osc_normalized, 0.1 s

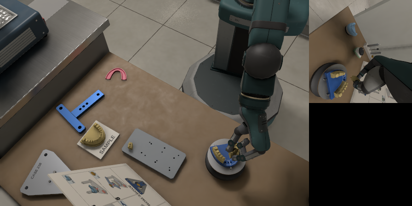R 699 93 121, 35 -42 -83, 65 76 -11, 2, tips 15 34 124, 16 57 125, 7 45 63. Camera 987 71 797, -45 -27 -85, -39 92 -9

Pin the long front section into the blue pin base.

[0.000, -0.002, -0.021, 0.006, 0.002, 0.006, 1.00, 0.000, 0.000, 0.000, 0.000, 0.000, 0.000, 0.000, 0.000, 0.000]
